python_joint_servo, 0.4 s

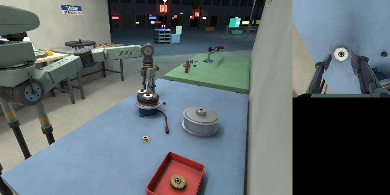R joints -88 100 87 74 82 95 -42, 613 472 843, 0 0 -100, 83 -56 0, 56. Torso joints 570. Base. Camera 851 -433 1234, -24 87 -43, 96 26 0
arm.servo_j([-1.535, 1.738, 1.521, 1.285, 1.423, 1.665, -0.739])
arm.gripper.move(0.056)
torso.move(0.570)
base.move(0.000, 0.000, 0.000)

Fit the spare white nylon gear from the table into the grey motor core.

arm.servo_j([-1.536, 1.712, 1.542, 1.293, 1.442, 1.638, -0.741])
